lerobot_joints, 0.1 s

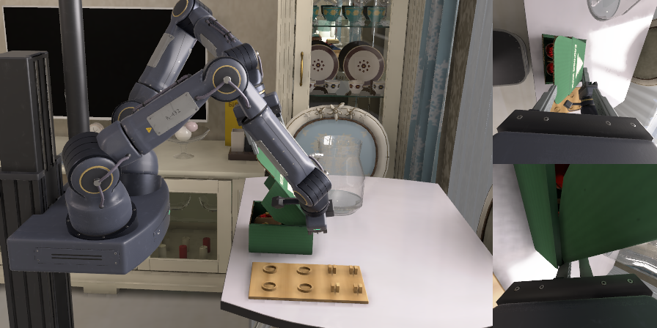R joints -24 65 -29 83 -105 -50 131, 566 35 816, 13 70 -70, -9 71 70, 14. L joints 3 26 48 107 -54 64 -25, 441 53 1022, 35 -1 -94, 93 -3 35, 70. Torso joints 486. Base. Camera 451 -1414 1413, -5 96 -29, 100 5 1
{"right_j1.pos": -24.5, "right_j2.pos": 64.8, "right_j3.pos": -28.7, "right_j4.pos": 83.3, "right_j5.pos": -104.8, "right_j6.pos": -49.7, "right_j7.pos": 131.3, "right_grip.pos": 12, "left_j1.pos": 3.0, "left_j2.pos": 26.0, "left_j3.pos": 47.7, "left_j4.pos": 107.2, "left_j5.pos": -54.4, "left_j6.pos": 63.9, "left_j7.pos": -25.0, "left_grip.pos": 63, "t1.pos": 485.6, "forward.pos": 0.0, "left.pos": 0.0, "turn_left.pos": 0.0}

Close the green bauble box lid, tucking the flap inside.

{"right_j1.pos": -24.5, "right_j2.pos": 64.7, "right_j3.pos": -28.5, "right_j4.pos": 83.6, "right_j5.pos": -104.5, "right_j6.pos": -49.4, "right_j7.pos": 131.0, "right_grip.pos": 12, "left_j1.pos": 2.7, "left_j2.pos": 26.1, "left_j3.pos": 46.9, "left_j4.pos": 109.7, "left_j5.pos": -55.8, "left_j6.pos": 61.9, "left_j7.pos": -22.7, "left_grip.pos": 63, "t1.pos": 485.4, "forward.pos": 0.0, "left.pos": 0.0, "turn_left.pos": 0.0}
